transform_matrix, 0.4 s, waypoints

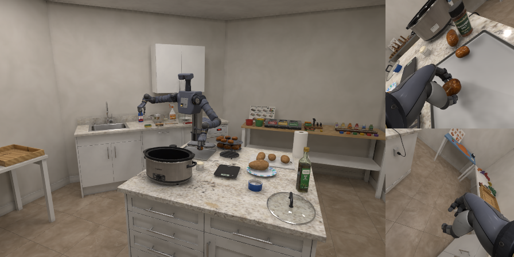R 520 -290 288, 0 -1 -100, 97 26 0, 22, tips 15 21 124, 15 73 126, 7 43 74, -10 40 66, -21 39 59. L 461 592 56, 0 0 -100, -90 -43 0, 33, tips 15 -22 124, 24 -70 125, 7 -71 125, -10 -40 59, -21 -40 54. Base. Camera 1956 1990 715, -69 -69 -22, -71 71 0
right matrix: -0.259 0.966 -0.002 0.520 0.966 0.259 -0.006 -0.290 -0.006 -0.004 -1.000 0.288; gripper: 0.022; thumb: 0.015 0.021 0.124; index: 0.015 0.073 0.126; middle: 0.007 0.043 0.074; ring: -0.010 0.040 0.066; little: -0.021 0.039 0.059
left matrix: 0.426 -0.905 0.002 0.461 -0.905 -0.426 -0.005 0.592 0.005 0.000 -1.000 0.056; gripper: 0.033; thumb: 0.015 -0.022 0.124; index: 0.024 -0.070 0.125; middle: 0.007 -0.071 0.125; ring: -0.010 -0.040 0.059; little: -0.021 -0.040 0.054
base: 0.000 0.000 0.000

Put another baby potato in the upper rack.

right matrix: -0.268 0.964 -0.002 0.521 0.964 0.268 -0.006 -0.291 -0.005 -0.003 -1.000 0.289; gripper: 0.023; middle: 0.007 0.043 0.075; little: -0.022 0.039 0.059
left matrix: 0.426 -0.905 0.001 0.461 -0.905 -0.426 -0.005 0.592 0.005 0.001 -1.000 0.071; gripper: 0.019; thumb: 0.016 -0.039 0.120; index: 0.023 -0.062 0.124; middle: 0.006 -0.063 0.123; ring: -0.011 -0.042 0.056; little: -0.021 -0.041 0.052
